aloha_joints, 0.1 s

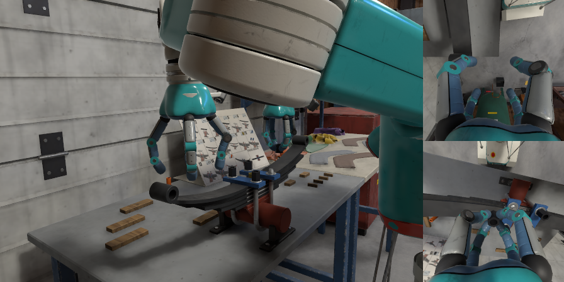R joints 89 30 -62 103 -86 100 -139, 383 -33 217, -1 1 -100, 64 77 0, 15, tips 0 -15 123, 15 0 122, 0 13 123, -13 0 123. L joints 70 89 -49 118 -74 99 -93, 375 367 257, -1 -1 -100, -78 -63 1, 77, tips 0 45 123, 45 0 123, 0 -45 123, -45 0 123. Torso joints 429. Base. Camera 77 765 381, 53 -83 -17, -84 -54 -3
[1.227, 1.549, -0.855, 2.057, -1.283, 1.723, -1.621, 0.61, 0.000, 0.045, 0.123, 0.045, 0.000, 0.123, 0.000, -0.045, 0.123, -0.045, 0.000, 0.123, 1.553, 0.527, -1.077, 1.795, -1.497, 1.746, -2.432, 0.12, 0.000, -0.015, 0.123, 0.015, 0.000, 0.122, 0.000, 0.013, 0.123, -0.013, 0.000, 0.123, 0.429, 0.000, 0.000, 0.000]

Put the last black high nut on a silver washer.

[1.227, 1.549, -0.855, 2.057, -1.283, 1.724, -1.621, 0.61, 0.000, 0.045, 0.123, 0.045, 0.000, 0.123, 0.000, -0.045, 0.123, -0.045, 0.000, 0.123, 1.578, 0.420, -1.098, 1.686, -1.534, 1.728, -2.759, 0.00, 0.000, -0.006, 0.118, 0.003, 0.000, 0.116, 0.000, -0.001, 0.116, -0.001, 0.000, 0.116, 0.429, 0.000, 0.000, 0.000]
